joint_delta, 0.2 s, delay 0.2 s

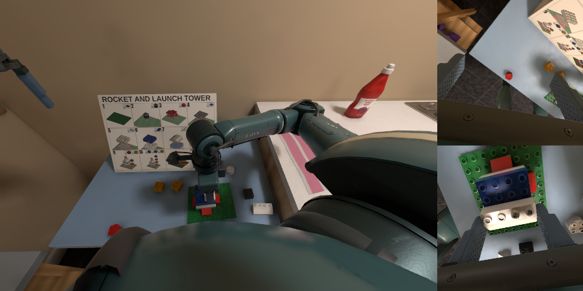R joints 68 42 -78 134 -105 99 22, 302 -125 898, 0 0 -100, 92 -40 0, 62. L joints 113 28 -94 61 -75 106 -145, 559 208 1140, 0 1 -100, 0 -100 -1, 110. Torso joints 380. Base. Head -30 46. Camera 99 -40 1309, 60 -35 -72, -50 -87 0

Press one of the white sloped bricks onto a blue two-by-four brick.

R486501488496478489495490 L499498500497500500498500 B500500500
